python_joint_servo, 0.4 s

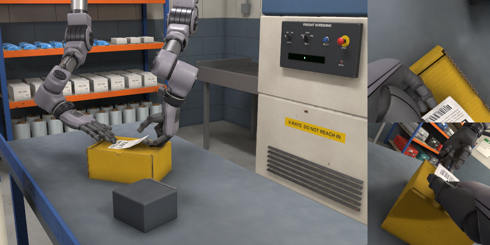R joints 12 -2 62 53 -64 -91, 450 -95 70, 9 24 -97, 32 91 26, 18, tips 55 104 75, 29 130 109, 5 142 113, -20 143 99, -44 122 85. L joints 34 -6 40 20 -80 74, 519 90 135, -24 -85 -46, -12 -45 89, 23, tips 15 -29 124, 22 -65 125, 5 -69 126, -11 -40 66, -27 -38 60. Torso joints 704. Base. Camera 1759 307 505, -96 -7 -26, -8 100 -1
right.servo_j([0.201, -0.033, 1.086, 0.931, -1.120, -1.593])
right.gripper.move(0.018)
right.move_thumb(0.055, 0.104, 0.075)
right.move_index(0.029, 0.130, 0.109)
right.move_middle(0.005, 0.142, 0.113)
right.move_ring(-0.020, 0.143, 0.099)
right.move_little(-0.044, 0.122, 0.085)
left.servo_j([0.588, -0.110, 0.694, 0.347, -1.400, 1.288])
left.gripper.move(0.023)
left.move_thumb(0.015, -0.029, 0.124)
left.move_index(0.022, -0.065, 0.125)
left.move_middle(0.005, -0.069, 0.126)
left.move_ring(-0.011, -0.040, 0.066)
left.move_little(-0.027, -0.038, 0.060)
torso.move(0.704)
base.move(0.000, 0.000, 0.000)

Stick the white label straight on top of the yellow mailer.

right.servo_j([0.252, -0.038, 0.939, 0.943, -1.062, -1.665])
right.gripper.move(0.014)
right.move_index(0.030, 0.141, 0.099)
right.move_middle(0.005, 0.146, 0.110)
right.move_ring(-0.020, 0.145, 0.098)
right.move_little(-0.045, 0.122, 0.085)
left.servo_j([0.584, -0.106, 0.696, 0.353, -1.402, 1.284])
left.gripper.move(0.025)
left.move_thumb(0.015, -0.029, 0.125)
left.move_middle(0.005, -0.072, 0.126)
